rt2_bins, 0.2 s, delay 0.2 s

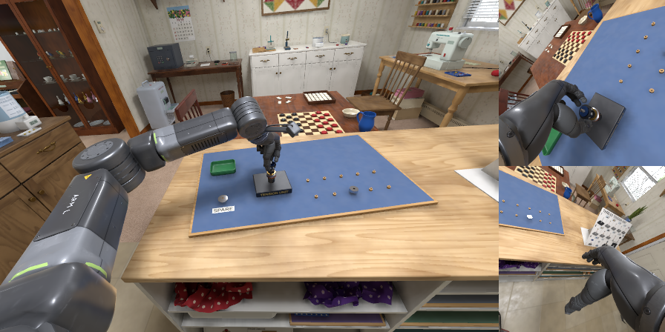R 429 -264 300, 0 0 -100, 100 0 0, 96, tips 15 -12 123, 21 106 124, 4 106 125, -13 107 122, -28 104 102. L 623 287 115, 0 0 -100, -99 -12 0, 37, tips 15 -21 124, 24 -72 125, 6 -73 125, -10 -41 66, -22 -39 60. Base. Head 31 29. Camera 161 53 491, 66 46 -60, 52 -85 -8

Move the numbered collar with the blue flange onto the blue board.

0 128 128 128 128 128 128 0 128 128 128 128 128 128 128 128 128 128 128 128 128 128 128 128 128 128 128 128 128 190 128 127 128 128 131 128 128 131 128 128 128 128 128 128 128 128 128 128 128 128
